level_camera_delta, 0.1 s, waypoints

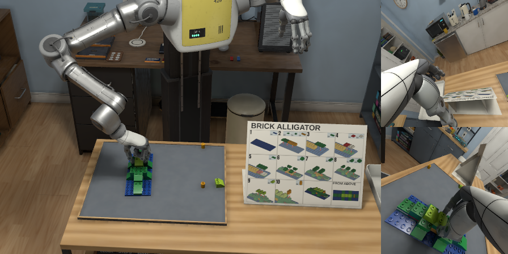R -190 1149 1381, 1 100 -1, 100 -1 2, 17, tips 15 27 134, 17 73 135, 7 49 68, -11 47 60. L 325 669 1412, 0 100 0, -36 0 93, 104, tips 9 10 133, 25 -112 135, 6 -113 135, -11 -113 131. Base. Camera 1222, 0 58 81, 100 -1 0

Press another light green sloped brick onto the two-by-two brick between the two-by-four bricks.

R500498500500498500501t500498500i501500500m500500500r500500500 L500500500500500500500 B500500500
